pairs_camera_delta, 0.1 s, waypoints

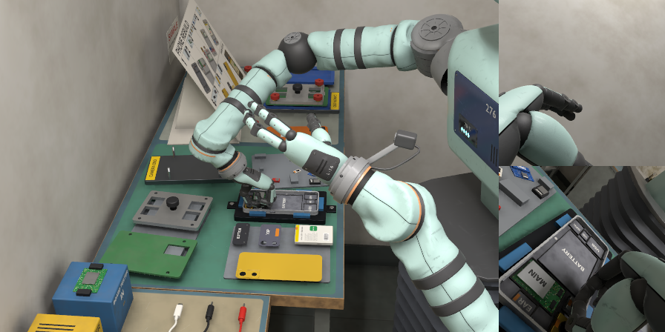R 24 94 1455, 4 85 53, 99 4 -13, 0, tips 15 34 90, 16 41 91, 6 37 57. L 46 -70 899, -37 -62 69, 84 9 53, 81, tips 13 10 103, 18 -89 104, 3 -89 105. Base. Camera 872, -4 -85 -53

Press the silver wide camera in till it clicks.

R: position x=-3 y=-12 z=-10 rotation rx=-0.1 ry=+0.0 rz=+0.0 grip=+1 thumb thumb_x=+3 thumb_y=+20 thumb_z=-14 index index_x=+4 index_y=-17 index_z=-14 middle middle_x=+0 middle_y=+0 middle_z=-3 | L: position x=-1 y=-1 z=+1 rotation rx=-0.1 ry=-0.1 rz=+0.0 | base forward=+0 left=+0 turn_left=+0.0
